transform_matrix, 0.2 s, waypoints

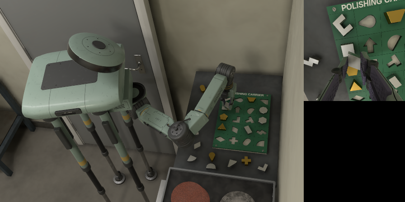R 679 -1 78, 0 1 -100, 91 -42 0, 26. Base. Camera 557 -1157 1578, -14 63 -76, 98 -2 -19
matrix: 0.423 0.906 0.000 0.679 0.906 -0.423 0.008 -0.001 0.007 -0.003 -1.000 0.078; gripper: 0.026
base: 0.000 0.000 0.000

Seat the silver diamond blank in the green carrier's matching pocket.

matrix: 0.383 0.924 0.002 0.686 0.924 -0.383 0.000 -0.048 0.001 0.002 -1.000 0.075; gripper: 0.020
